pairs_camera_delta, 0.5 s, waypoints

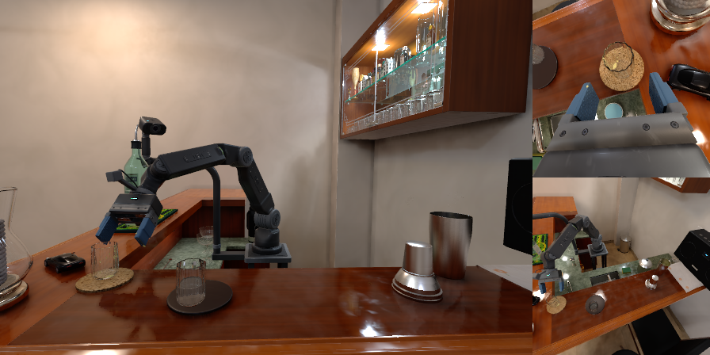R -321 132 569, -8 72 -69, -100 -2 10, 79. Camera 245, 1 -100 -6

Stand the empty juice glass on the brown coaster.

position x=+2 y=-23 z=+19 rotation rx=+14.2 ry=+0.4 rz=-1.4 grip=+15
